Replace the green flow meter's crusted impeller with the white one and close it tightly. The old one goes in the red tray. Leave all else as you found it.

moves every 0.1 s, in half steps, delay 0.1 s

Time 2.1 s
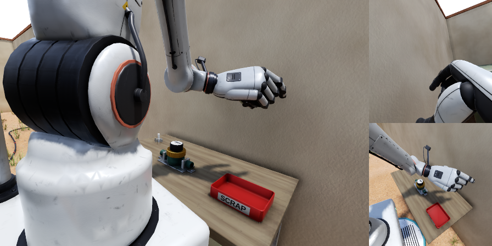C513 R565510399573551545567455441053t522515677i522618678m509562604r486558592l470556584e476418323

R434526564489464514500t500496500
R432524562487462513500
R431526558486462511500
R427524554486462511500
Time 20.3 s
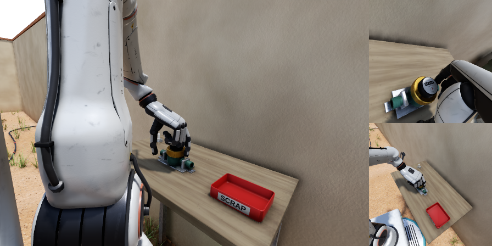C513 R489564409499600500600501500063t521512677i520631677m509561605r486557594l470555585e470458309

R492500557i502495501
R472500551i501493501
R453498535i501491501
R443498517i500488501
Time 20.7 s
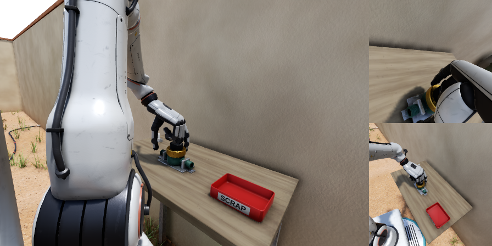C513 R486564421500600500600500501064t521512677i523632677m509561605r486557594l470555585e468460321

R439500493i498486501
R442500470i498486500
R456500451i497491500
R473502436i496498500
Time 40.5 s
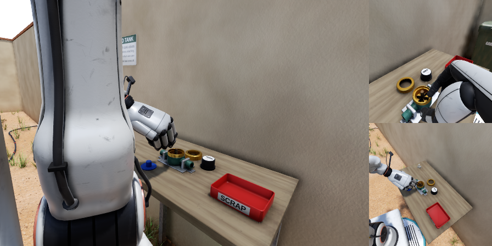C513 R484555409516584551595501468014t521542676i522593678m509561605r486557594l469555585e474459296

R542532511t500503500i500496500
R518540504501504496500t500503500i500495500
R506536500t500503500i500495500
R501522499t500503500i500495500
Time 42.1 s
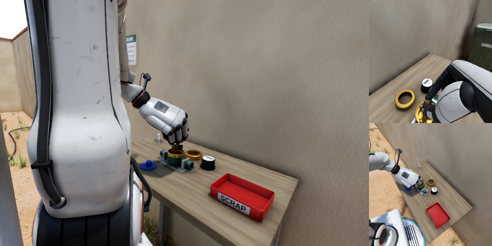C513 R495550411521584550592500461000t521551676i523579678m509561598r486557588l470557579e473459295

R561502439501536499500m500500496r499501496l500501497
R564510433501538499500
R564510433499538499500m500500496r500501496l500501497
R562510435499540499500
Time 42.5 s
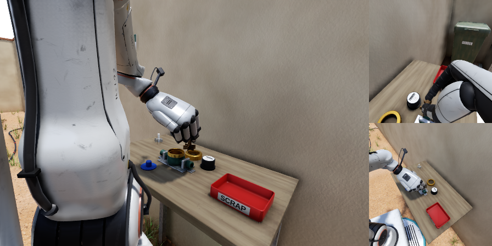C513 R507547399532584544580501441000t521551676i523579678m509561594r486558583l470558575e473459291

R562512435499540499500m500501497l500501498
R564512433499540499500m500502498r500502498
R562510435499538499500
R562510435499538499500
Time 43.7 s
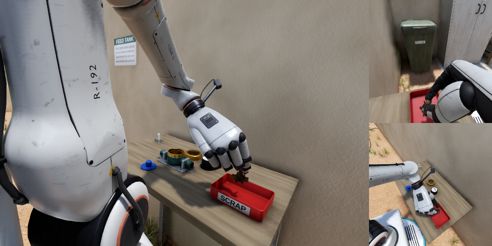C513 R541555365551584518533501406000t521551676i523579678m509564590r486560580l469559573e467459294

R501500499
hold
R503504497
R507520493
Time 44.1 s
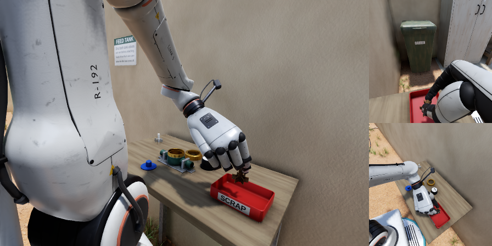C513 R541555364551584518533500405000t521551676i523579678m509564590r486560580l469559573e468459294

R510534487
R507542490
R504540496
R501532496
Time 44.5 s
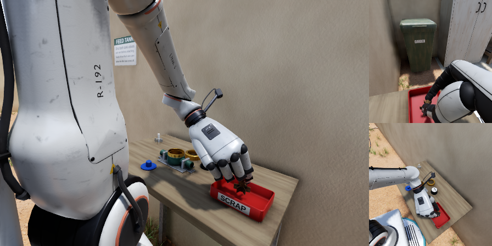C513 R543562363551584517532500405000t521551676i523579678m509564590r486560580l469559573e468459297

R500522497t502507498i501493498
R500512497t500502500i500498500
R500506500t500499500i500501500
Rt500498500i500501500
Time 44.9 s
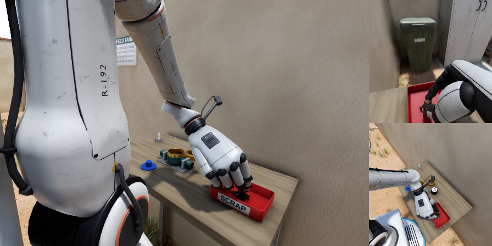C513 R543567363551584518532500405000t521550676i523580678m509564590r486560580l469559573e469458300

Ri500502499
Rt500498500i500502500
Rt500493500i499508500m500500503r500499502l500499502
Rt500489500i498513500m500499507r500496505l500500504
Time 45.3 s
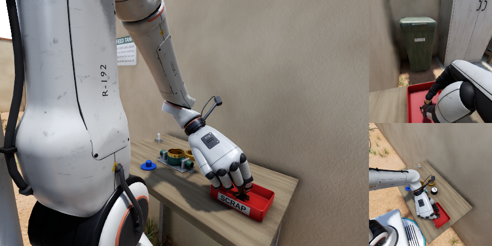C513 R543567363551584518532500405004t521548676i523582678m509564590r486560580l469559573e469458300

Ri498512500m500499505r500498508l501497507
Rm499499509r500499505l501499504
R501492499m499501506r500500503l501497505
R501470499m499502505r500500503l501499505
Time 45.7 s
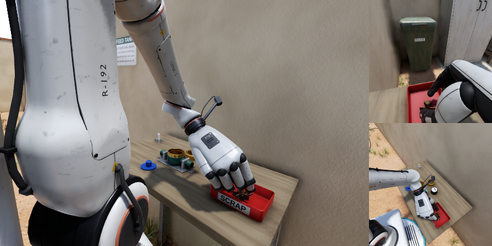C513 R543567363551584518532500405020t521538676i521595678m509562599r486558587l469557579e469458300

R496450507500498500500m500500503l501498504
R479448530501492499500m500500503r500500503l500500503
R460458554501484499500r500500503l500500502
R448476572501478499500m500500503
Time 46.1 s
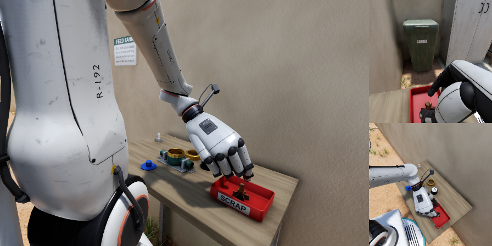C513 R540557367551584520537500407021t521537676i521596678m509562603r486557591l470555584e468459295

R442492584501476499500r499500503
R441498588501474499500m500499502
R439498586503472500500r500500501
R439498584503472500500
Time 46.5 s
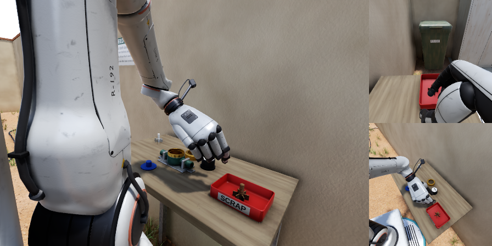C513 R527555386548583529553500415020t521537676i521596678m509562605r486557594l470556585e470458300

R439500584503472500500
R439500586504472501500
R439498586504472501500
R441498585503472500500
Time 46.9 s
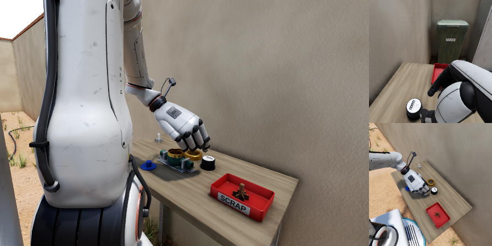C513 R512554405542582539568500427020t521537676i521596678m509561605r486557594l470556585e470458308

R441498588503472500500
R439498586504472501500
R439498586504470501500
R441498585503470500500
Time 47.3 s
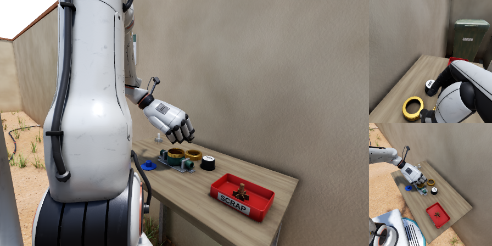C513 R499554424534581547581501442020t521537676i521596678m509561605r486557594l470556585e468459318

R441498585503472500500
R438498588503472500500
R439498586503472500500
R439498586504472501500
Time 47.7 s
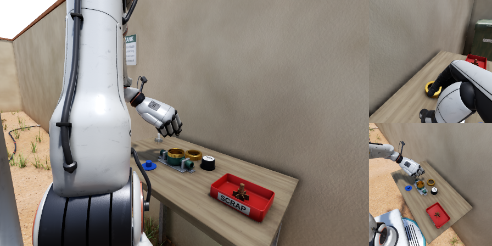C513 R485554443524581554591500459020t521537676i521596678m509561605r486557594l470556585e464462327

R442498586504472501500
R445498581503474500500
R451502569503476500500
R463510551503482500500
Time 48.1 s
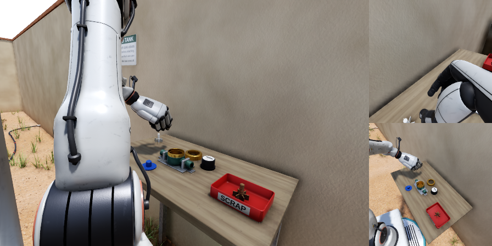C513 R472553461514580558597500476020t521537676i521596678m509561605r486557594l470556585e460465337

R476514533503488500500
R489508517
R497502503503496500500
hold
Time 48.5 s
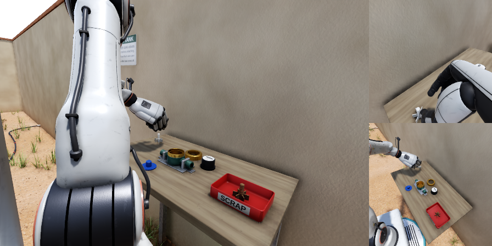C513 R467555468511580560599500483020t521537676i521596678m509561605r486557594l470556585e458467341

hold
R500518511t500503500i500497500
R500538523t500504500i500495500
R501550530
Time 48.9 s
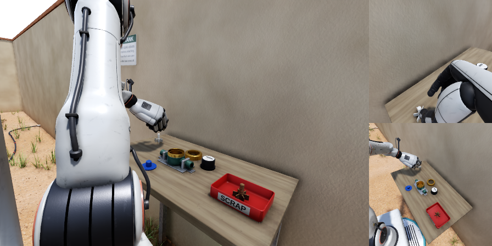C513 R467558470510579560599500484018t521539676i522595678m509561605r486557594l470556585e458468342

R504544530t500503500i500495500
R504534524t500503500i500495500
R504522516i500495500
R503510506t500503500i501495500
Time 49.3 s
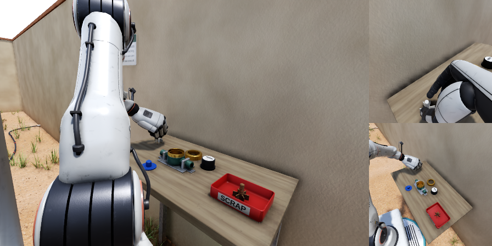C513 R467567476510579560599500484011t521543676i522589678m509561605r486557594l470556585e456473351

Rt500503500i501495500
Rt500503500i501495500
Rt500503500i500495500
Rt500503500i500495500
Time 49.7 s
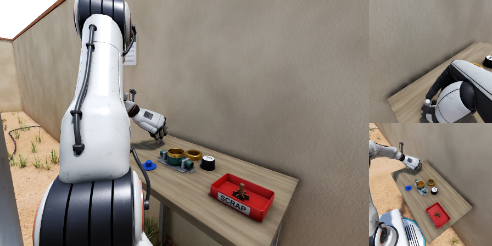C513 R468568476510579560599500484005t522546676i523583678m509562606r486557594l470556585e456473352

Rt499504500i500495500
Rt500504500i501494500
Rt500501500i500498499
Rt501505498i501493497m500500498r500500498l501500498
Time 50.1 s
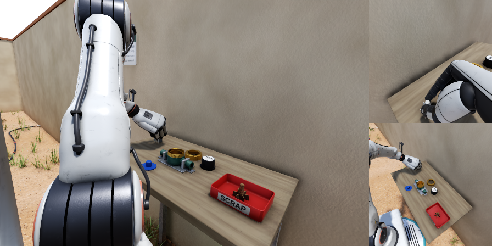C513 R468568476510579560599500484000t521548677i523579679m509562606r486557594l470556585e456473352

Rt501510497i502490496m500499495r500500496l501500496
Rt501512496i502488496r500500496
Rt501512497m500500495r500500496l501501496
R501496499m500500495r500500496l501501496
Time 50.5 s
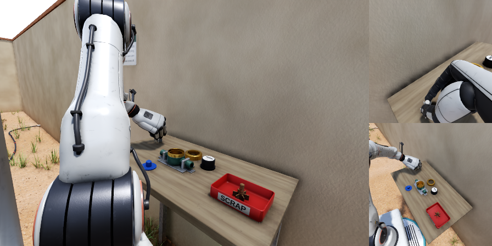C513 R468568476510579560599500484000t522549676i523577678m509561601r486557590l470556581e456473352

R500476500r500500496
R501452499m500500496r500501496l500501497
R506434483500502500500i502488496m500500496r499501496l500501497
R514430463500504500500
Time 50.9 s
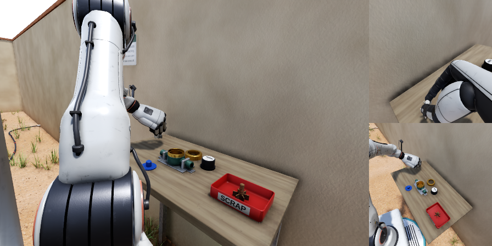C513 R468562476510579560599500484000t522549676i523577678m509561596r486558585l470557577e456472350

R524448436500506500500m500500496r499501496l500501497
R534476415500508500500
R538492405500510500500m500501497r500502498l500501498
R539494401500510500500
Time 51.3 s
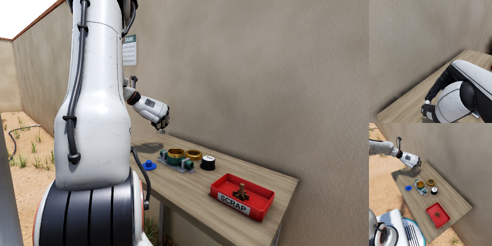C513 R474553461513579560598500479000t522549676i523577678m509562592r486558581l469558574e460465337

R539494401500510500500i502489496m500502498r500502499l500501499
R539494401497510500500
R538496402497510500500
R538496402499510499500
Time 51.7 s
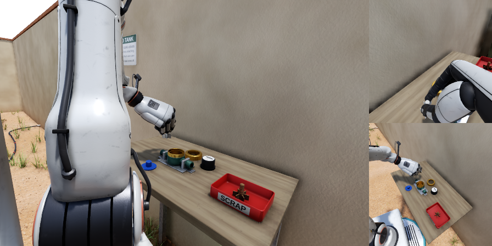C513 R483551440516579559596501473000t522549676i523577678m509564590r486560580l469560573e466460320

R538494402499512499500
R538494405497512500500
R532502417497510500500
R528512432
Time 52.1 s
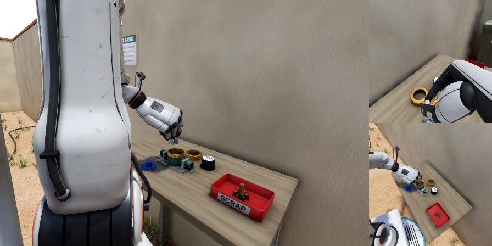C513 R491550419520579558594501466000t522549676i523577678m509564590r486560580l469560572e471458302

R518522459499506499500
R508528480
R501522496
hold
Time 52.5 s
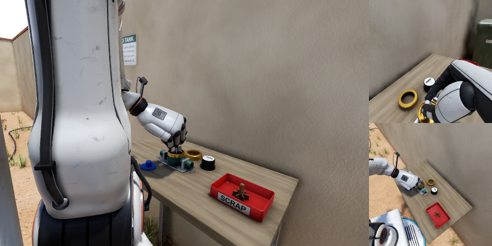C513 R494555412522579557593500463000t522549676i523577678m509564590r486560580l469560572e473459296

hold
hold
R501500499
R501504499
R501508499
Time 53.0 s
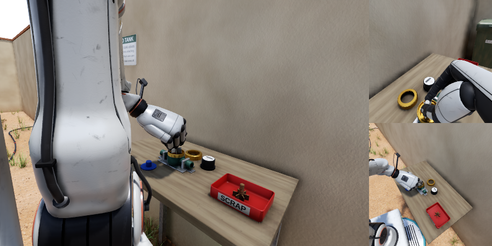C513 R494556412523579557593500463000t522549676i523577678m509564590r486560580l469560572e473459297

R501510499
R501510499
R501510499
R501510499
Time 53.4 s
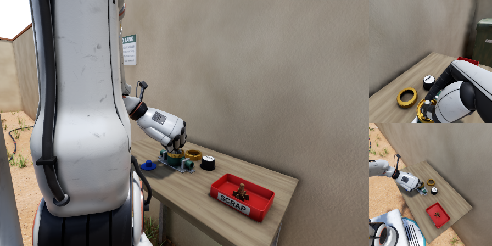C513 R494558412523579557593500463000t522549676i523577678m509564590r486560580l469560572e472459299

R501510499
R500510497t502512496r499501499
R500510497
R501510499
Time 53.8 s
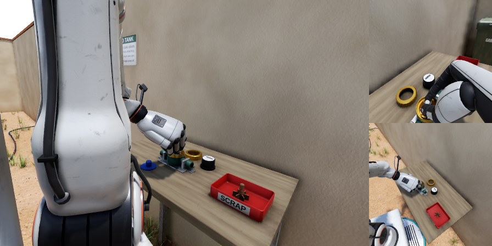C513 R494561412523579557593500463000t522549676i523577678m509564590r486561580l469560572e472458300

R501510499
R501510499
R501508499
hold
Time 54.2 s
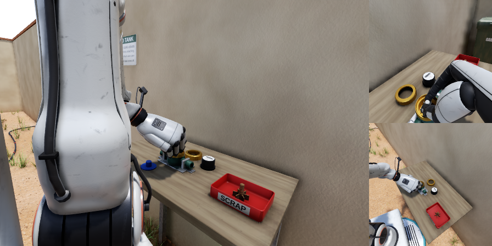C513 R494563412523579557593500463000t522549676i523577678m509564590r485561579l469560572e471458302

hold
Rt501510497i501491497
R501498499t500504499i500496499
Rt500499500i500501500
Rt500499500
Rt500498500i500502500
R500494500t500498500i500502500
R499474499t500496500i499504500
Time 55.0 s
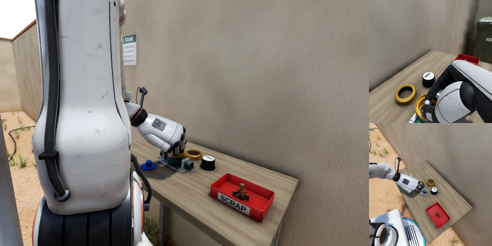C513 R494563412523579557593500463003t522547676i523579678m509564589r485561579l469560572e471458302

R494456494t500498500m500500501r500500501l500500501
R472456480499496501500t500493500i499511500m500501505r500499502l500500504
R445468465496492501500t500490500i499514500m500500507r500497509l501497507
R426486455494490503500t500493500i499512500m500499506r500498506l502496508
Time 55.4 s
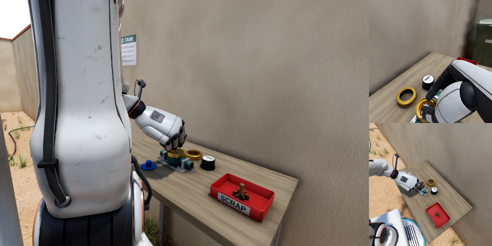C513 R491556410522580557593500464009t522543676i523583678m509564591r485560581l468560574e473459296

R418504449494490503500t500498500m500496508r501496506l501497506
R422512451494490503500m500497507r501498505l501500502
R431514456494492503500m499499507l501500503
R450520468494494503500r500500503
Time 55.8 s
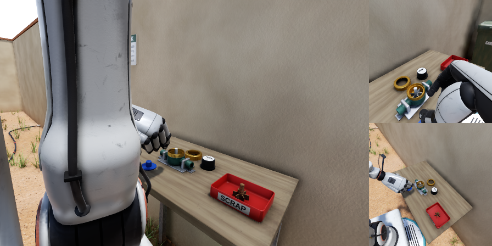C513 R474555399517582555596500471020t522537676i522595678m509561601r486556589l469556582e479460292

R469524480r499501502
R487518490497496503500r499501502l500500501
Rm500501501l500500501
R501500499
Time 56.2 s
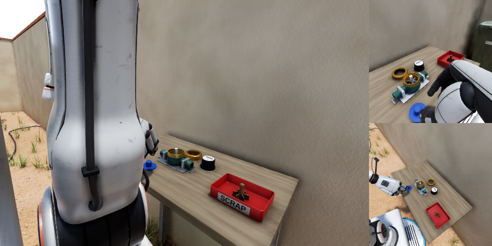C513 R466560395515583554597499474020t522537676i522596678m509561604r486556593l470556584e479459294

hold
hold
hold
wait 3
R506520511
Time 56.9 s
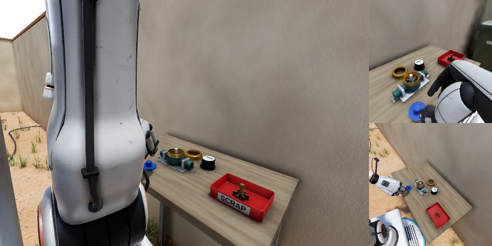C513 R466560394514584553597500475020t522537676i522596678m509562605r486557593l470556585e479459293

R510540524t499502500i499497500
R511548531t500504500i500495500
R510546530i500494500
R509538523t500504501i500494500
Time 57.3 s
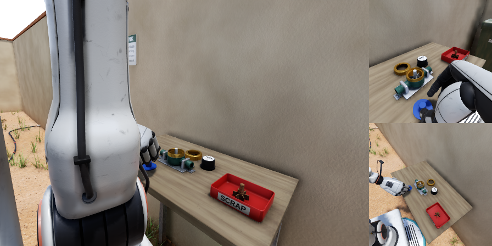C513 R468568400514584553597500475016t522540676i522593678m509562605r486557593l470556585e474459299

R507526516i500494500
R504512507t499504500i500494500
Rt500506500i501493500
Rt500506500i501494500
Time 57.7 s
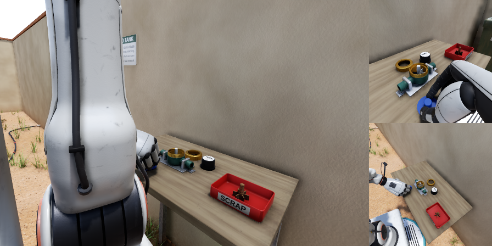C513 R468573403514584553597500475009t521544677i522586679m509562605r486557593l470556585e470458306

Rt500501499i500498499
Rt501505498i501493498m500500499r500500499l501500499
Rt501510496i502489496m500499495r500500496l501500496
R500496500t501514496i502487496
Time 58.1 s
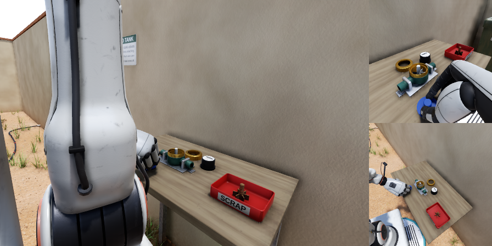C513 R468573403514584553597500475007t521545677i523583678m509562605r486557593l470556584e470458305

R500478500m500500495r500500496l501501496
R501454499m500500495r500501496l501501496
R504432499r500501496
R511420503500502500500m500500496r500501496l500501497
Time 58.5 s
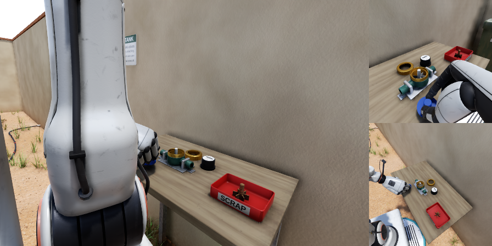C513 R468566403514584553597500475006t521545676i523583678m509562598r486557587l470557579e472458302

R535432513500506500500t502513497m500500496r500501496l500501497
R565452523500510500500
R582472528501512499500m500500496r500501496l500501497
R585484528501512499500m500500496l500501497
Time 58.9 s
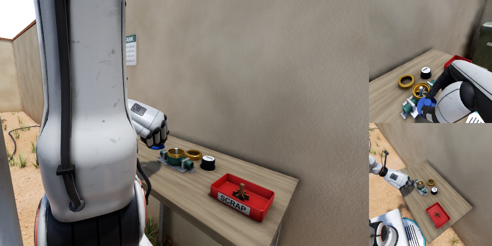C513 R478553407515584552596501471006t521546677i523583678m509562594r486558583l469558575e476459294

R575496524501510499500
R561504518501510499500m500501497r499502499
R535516510
R517524503
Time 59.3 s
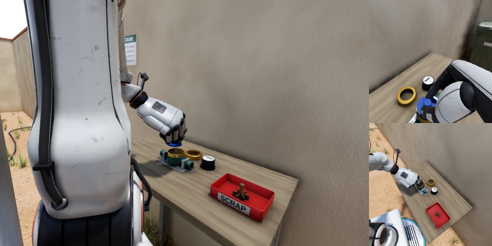C513 R493552412519584551593501464006t521546677i523583678m509563590r486559580l469559573e473459296

R506520500m500501499r500502499
R501506499
hold
hold
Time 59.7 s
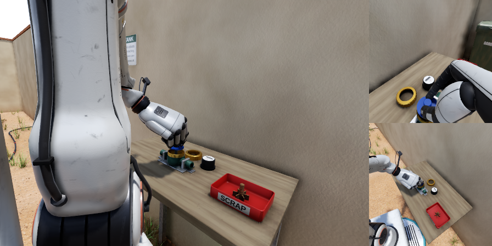C513 R494556412520584551593501464007t521546677i523583678m509564589r486561580l469559572e472459298

R503506500
R503514500
R503516500
R501514499
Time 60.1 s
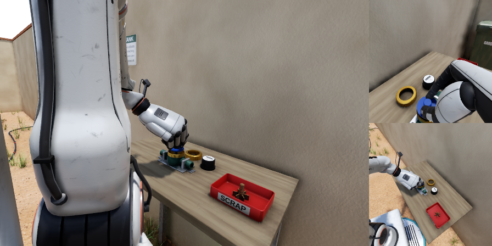C513 R494558413520584551593500464007t521546677i523583678m509564589r486561579l469559572e472458299

R499510496
R500506494
R504502496
R507500501
